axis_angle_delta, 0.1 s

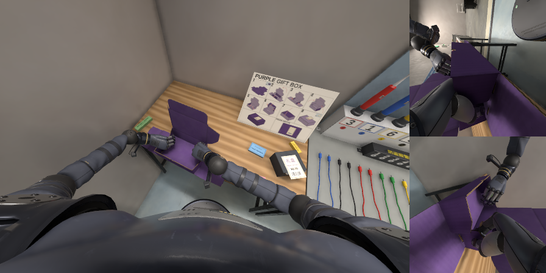R 422 43 52, 55 -16 -82, 29 96 1, 0, tips 17 42 123, 22 54 125, 6 52 124, -12 51 121, -27 51 110. L 490 236 22, 66 -36 -66, 48 88 0, 4, tips 15 -33 124, 21 -53 125, 4 -51 125, -13 -51 122, -28 -53 110. Base. Head 5 59. Camera 115 6 723, 52 4 -85, 9 -100 0

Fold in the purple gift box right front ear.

right position: 0.2 -0.3 -0.7; rotation: -0.60 0.75 -0.27 0.6; thumb: 0.3 3.5 -2.1; index: -0.3 -2.5 -1.5; middle: -0.1 -1.1 -0.6; ring: 0.0 -0.2 -0.1; little: 0.0 0.0 0.0
left position: 0.1 0.0 -0.1; rotation: -0.78 -0.55 -0.31 0.3; gripper: 0.0; thumb: 0.1 -1.5 -0.4; index: -0.1 0.5 -0.2; middle: 0.0 0.1 -0.1; ring: 0.0 0.2 0.0; little: 0.0 0.2 0.0
base: 0.0 0.0 0.0
